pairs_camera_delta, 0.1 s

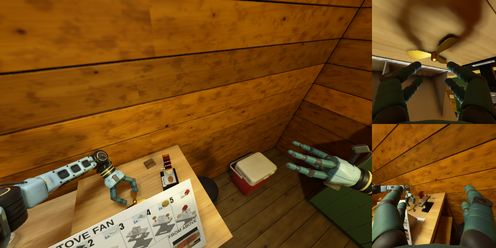R 353 98 429, -76 -35 55, 62 -14 77, 112, tips 19 -66 131, 19 66 131, -19 66 131, -19 -66 131. L -269 336 625, 59 79 14, 54 -52 66, 47, tips 19 31 131, 19 -31 131, -19 -31 131, -19 31 131. Base. Camera 714, 0 -78 -62

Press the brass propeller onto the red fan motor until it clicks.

R: position x=+0 y=+0 z=+0 rotation rx=+0.1 ry=+0.0 rz=+0.0 | L: position x=+8 y=+9 z=+2 rotation rx=+0.1 ry=-0.1 rz=+0.1 grip=-8 thumb thumb_x=+0 thumb_y=-5 thumb_z=+0 index index_x=+0 index_y=+4 index_z=+0 middle middle_x=+0 middle_y=+5 middle_z=+0 ring ring_x=+0 ring_y=-5 ring_z=+0 | base forward=+0 left=+0 turn_left=+0.0
